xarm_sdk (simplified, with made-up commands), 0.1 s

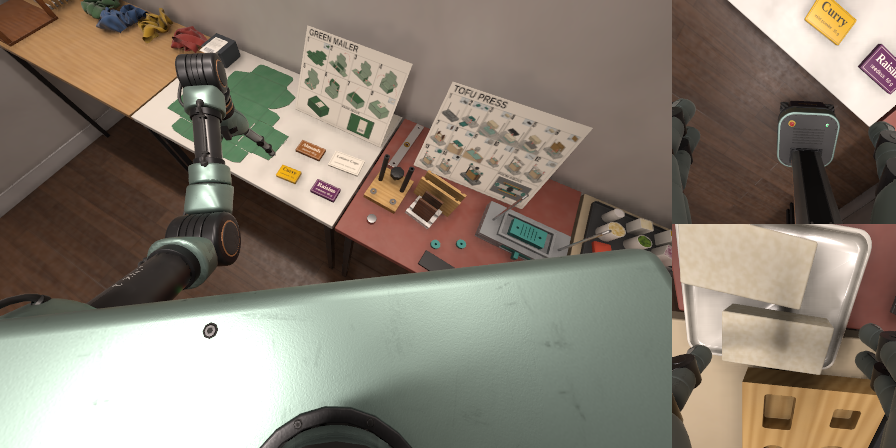R 105 -698 67, -3 0 -100, 88 -47 -3, 112, tips 0 -65 146, 12 64 147, -12 64 147. L 590 194 266, 0 0 -100, 0 -100 0, 126, tips 0 75 145, 12 -74 147, -12 -74 147. Base. Camera 111 -9 832, 39 -4 -92, -11 -99 0
right.set_servo_cartesian([105.0, -697.6, 67.0, -178.4, 0.6, 61.9])
right.set_gripper_position(756)
right.move_thumb(0.0, -65.3, 145.7)
right.move_index(11.5, 64.0, 146.9)
right.move_middle(-11.5, 64.0, 146.8)
left.set_servo_cartesian([589.5, 193.7, 265.9, -180.0, 0.1, 0.0])
left.set_gripper_position(850)
left.move_thumb(0.0, 75.1, 145.4)
left.move_index(11.5, -74.1, 146.5)
left.move_middle(-11.5, -74.1, 146.5)
base.move(0.0, 0.0, 0.0)

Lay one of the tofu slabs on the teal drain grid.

right.set_servo_cartesian([92.8, -699.0, 62.8, -179.4, 0.0, 51.3])
right.set_gripper_position(757)
right.move_thumb(0.0, -65.8, 146.0)
right.move_index(11.5, 63.7, 146.8)
right.move_middle(-11.5, 63.7, 146.8)
left.set_servo_cartesian([589.2, 193.6, 266.0, -180.0, 0.1, 0.0])
base.move(-0.1, 0.1, 0.0)
